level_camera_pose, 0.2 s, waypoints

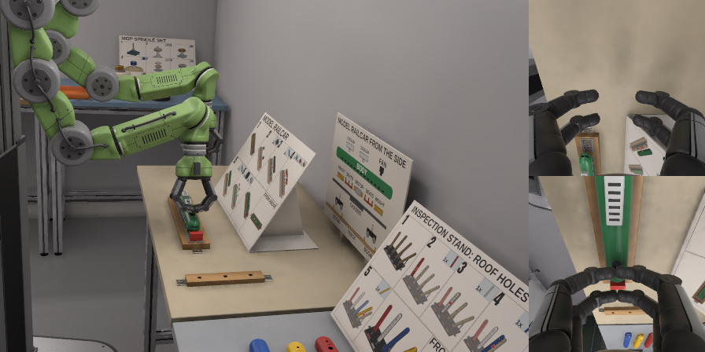R -126 610 1408, 7 97 -25, 96 0 27, 0, tips 18 -8 130, 18 5 130, -18 6 130, -18 -6 130. L -155 584 1832, 1 100 0, 96 -1 27, 45, tips 18 31 131, 18 -31 130, -18 -31 131, -18 30 130. Base. Camera 681, 3 33 94, 100 -9 0
R468652602507597475596500527000t500500500i500500500m500500500r500500500 L461646708501600500596499527045t500500500i500500500m500500500r500500500 B500500500

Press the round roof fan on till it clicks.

R468654602507596474596500526000t500501499i500497498m500496498r500504498 L461646708500600500596500528046r500499500
